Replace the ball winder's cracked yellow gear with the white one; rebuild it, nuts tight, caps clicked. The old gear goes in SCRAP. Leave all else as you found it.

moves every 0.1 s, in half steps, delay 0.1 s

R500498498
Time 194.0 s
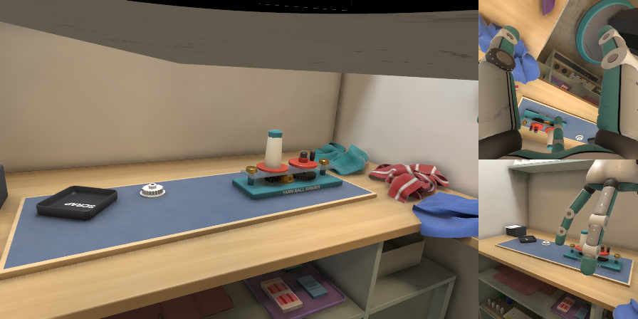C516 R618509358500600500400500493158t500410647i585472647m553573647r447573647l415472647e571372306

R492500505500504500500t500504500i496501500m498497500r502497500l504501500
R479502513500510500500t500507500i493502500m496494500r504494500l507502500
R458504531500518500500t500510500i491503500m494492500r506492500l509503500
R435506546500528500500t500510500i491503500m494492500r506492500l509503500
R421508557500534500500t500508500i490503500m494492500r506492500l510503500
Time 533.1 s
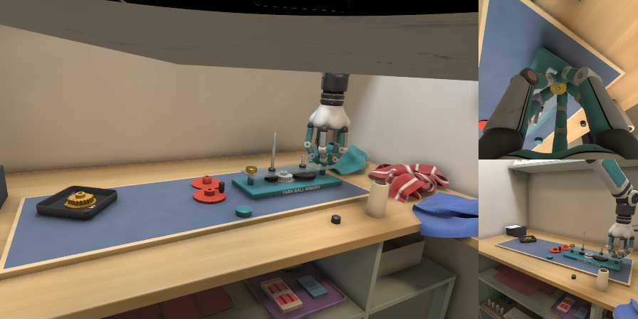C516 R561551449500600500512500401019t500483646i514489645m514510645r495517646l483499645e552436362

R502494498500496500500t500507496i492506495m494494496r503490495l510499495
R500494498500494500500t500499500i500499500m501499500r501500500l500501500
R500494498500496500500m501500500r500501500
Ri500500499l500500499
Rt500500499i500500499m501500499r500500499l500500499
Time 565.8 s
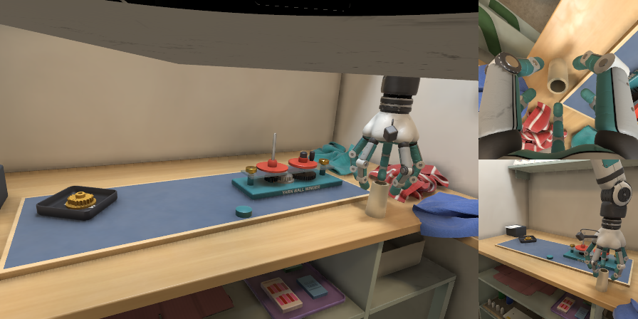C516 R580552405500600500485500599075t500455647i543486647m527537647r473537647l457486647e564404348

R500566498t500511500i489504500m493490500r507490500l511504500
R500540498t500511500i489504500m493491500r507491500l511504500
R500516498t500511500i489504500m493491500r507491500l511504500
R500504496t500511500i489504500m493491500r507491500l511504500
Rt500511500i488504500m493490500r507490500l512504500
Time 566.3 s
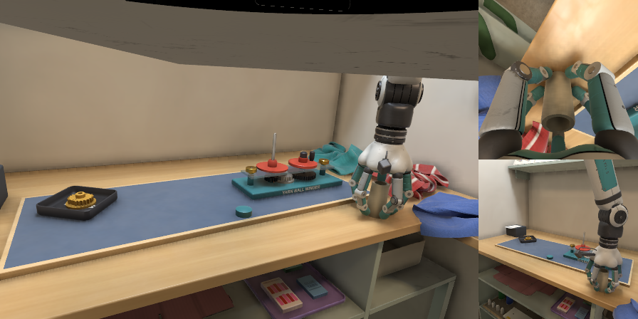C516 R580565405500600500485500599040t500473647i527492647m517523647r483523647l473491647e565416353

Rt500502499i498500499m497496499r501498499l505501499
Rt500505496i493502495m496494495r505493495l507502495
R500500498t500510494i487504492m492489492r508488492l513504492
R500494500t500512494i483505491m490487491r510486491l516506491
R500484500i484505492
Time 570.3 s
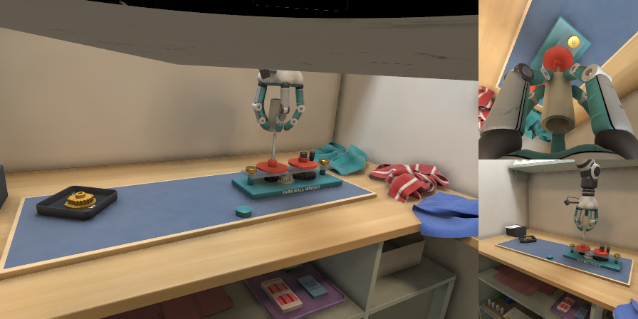C516 R523525430500600500484500599035t500475647i525492646m515521646r485521646l476492647e534401348

hold
R502514500
R502534500
R504564498
R504584498
R502582498
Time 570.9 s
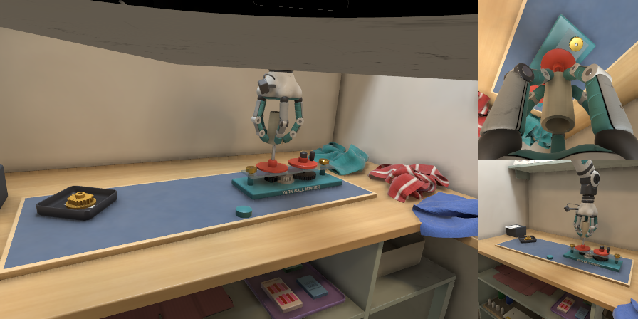C516 R523535430500600500484500599035t500475647i525492646m515521646r485521646l476492647e533406351

R502562498
R502536498
R502516498
R502504498
hold
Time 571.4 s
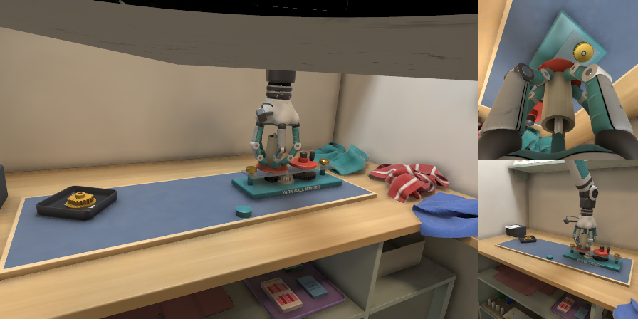C516 R523548430500600500485500599035t500475647i525492646m515521646r485521646l476492647e533415356

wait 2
R502500498500498500500t500509496i489504495m494491495r506490495l512505494
R502500498500496500500t500503499i496501499m498497499r502496499l504502499
Rt500499500i501500500m501500500r499500500l499500500
hold
Rt500499500m500500499r500500499
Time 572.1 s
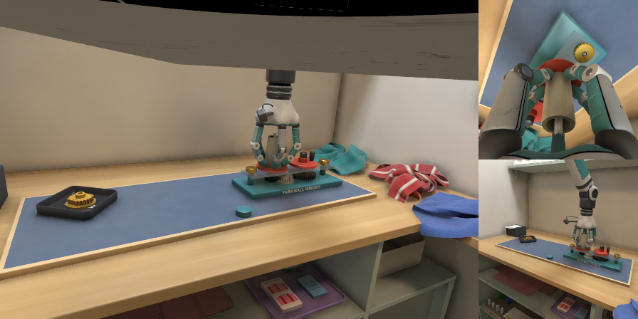C516 R523548430500600500483500599038t500474647i526492647m516522647r484522647l475492647e533415356

Rt500499500i501500500m500501500r500501500l499500500
Rt500497500i503499500m502502500r498502500l497499500
Rt500493500i507497500m504506500r496506500l493498500
Rt500493500m505506500r495506500l493498500
Rm503504500r497504500
Rt500500499i499500500m499500500r500499500l500500499
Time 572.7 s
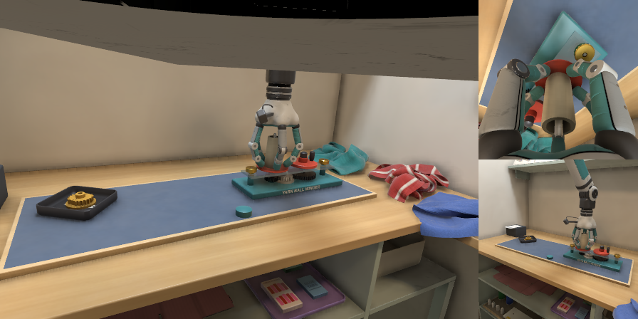C516 R523548430500600500483500599052t500466647i532489647m520527646r480528647l468490647e533416356

R502486498t500498500i501500500m501501500r499501500l498499500
R502470498t500495500i505499500m503504500r497504500l495498500
R502442498t500491500i509497500m505507500r495507500l492497500
R502414498t500490500i510497500m506509500r494509500l490497500
R502400498t500490500i510497500m506509500r494509500l490497500
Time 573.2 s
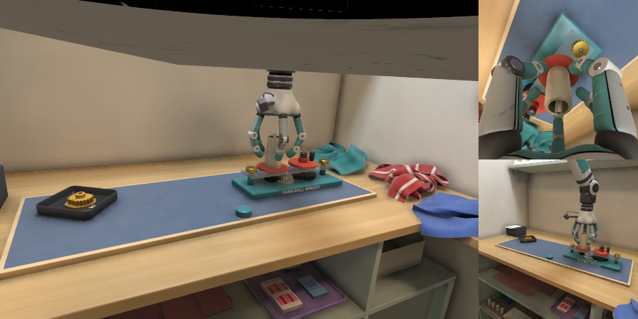C516 R523540430500600500483500599065t500459647i538488647m524532647r476532647l462487647e533411354

R502402498r496506500
R499426488
R492460474
R479486451
R467496424
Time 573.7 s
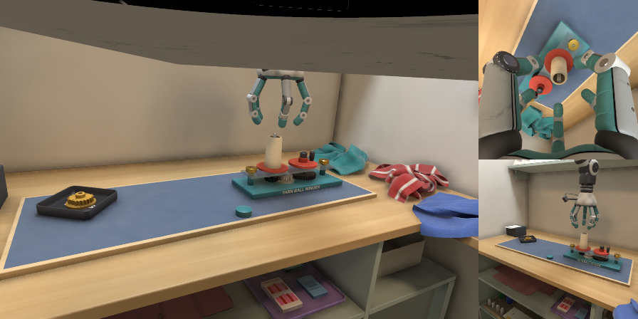C516 R522521426500600500483500599082t500451647i546485647m529540647r471540647l454485647e534398346

R464508414
R469522422500502500500
R471544430
R469562430
R469572426
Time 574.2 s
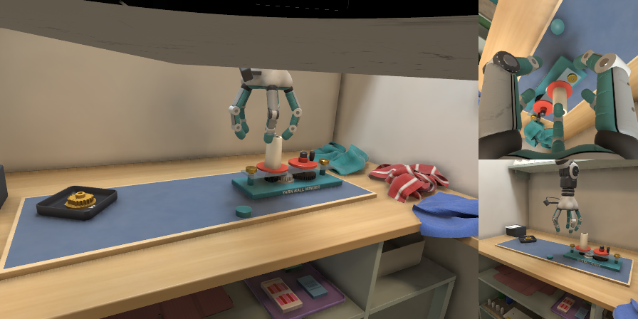C516 R513528406500600500484500599082t500451647i547485647m529540647r471540647l453485647e529390338

R471572428
R476560439
R485540457500502500500
R492520476
R499506490
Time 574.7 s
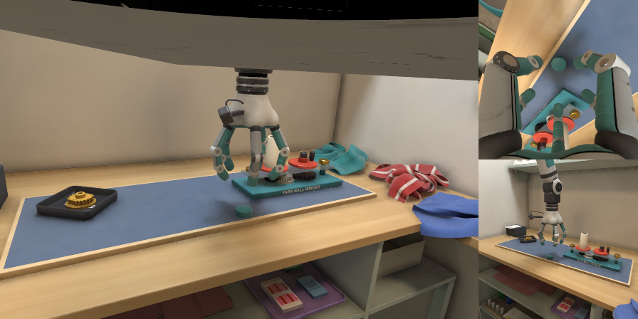C516 R506544391501600500485500599082t500451647i547485647m529540647r471540647l453485647e522394340

hold
hold
R502514500t500503500i497501500m499498500r501498500l502501500
R502536500t500506500i494502500m497495500r503495500l506502500
R500562500t500509500i491503500m495493500r505493500l509503500
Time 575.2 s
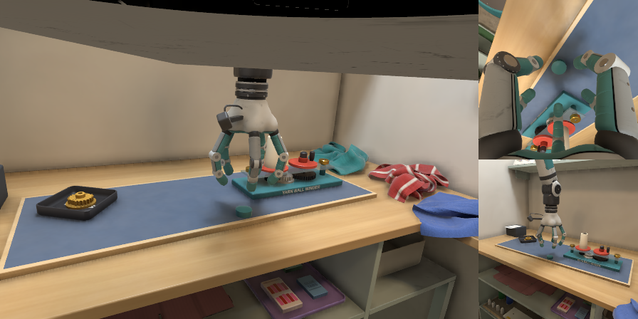C516 R506547391500600500484500599080t500452647i545486647m528539647r472539647l454485647e522395341

R500578500t500510500i490503500m494491500r506491500l511503500
R502570498t500511500i489503500m493491500r507491500l511503500
R502546498t500511500i489503500m493491500r507490500l511504500
R502520498t500511500i489504500m493491500r507490500l511504500
Rt500511500i489504500m493490500r507490500l511504500
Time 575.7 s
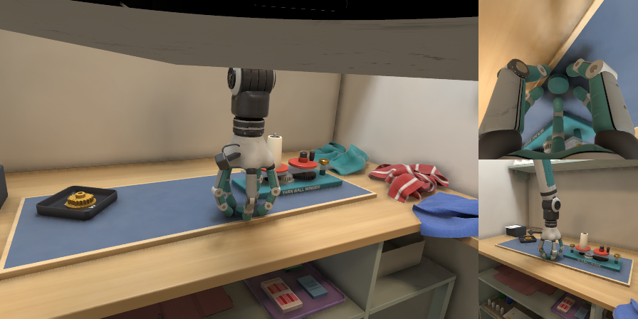C516 R505563391500600500484500599048t500469647i530490647m519527647r481526647l470490647e519408349

Rt500511500i488504500m493490500r507491500l511504500
Rt500511499i488504499m493490499r507491499l511504499
R502498498t500501499i487504499m498497499r501499499l507502499
R504484498t500509495i488504493m493490493r507490493l512503493
R504464502t500516491i479507486m487482487r513481487l521506487
